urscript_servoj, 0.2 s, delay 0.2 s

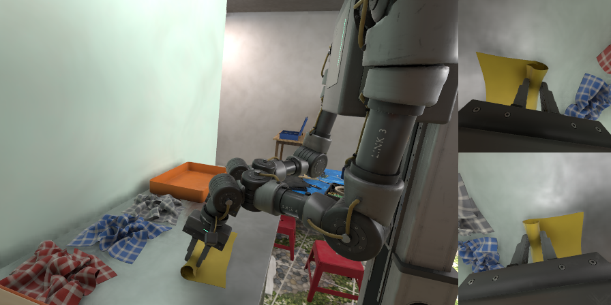R joints 8 5 -51 90 26 -77 -68, 428 -50 34, 33 2 -94, -94 -7 -33, 23. L joints -4 -6 -28 96 56 -70 -116, 414 136 34, 32 2 -95, 94 7 32, 23. Torso joints 916. Base. Camera 201 670 452, 25 -94 -21, -96 -27 8
servoj([0.1343, 0.0816, -0.8970, 1.5770, 0.4451, -1.3482, -1.1856]) # right
rq_move(202) # right
servoj([-0.0702, -0.1132, -0.4821, 1.6724, 0.9823, -1.2146, -2.0307]) # left
rq_move(202) # left
set_torso([0.916])
set_base([0.000, 0.000, 0.0000])

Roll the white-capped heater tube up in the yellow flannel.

servoj([0.1656, 0.1693, -1.1478, 1.5863, 0.6926, -1.1495, -1.1563]) # right
rq_move(207) # right
servoj([-0.2074, -0.1327, -0.4246, 1.7220, 0.7372, -0.9201, -1.8855]) # left
rq_move(208) # left
set_base([0.000, 0.000, -0.0002])
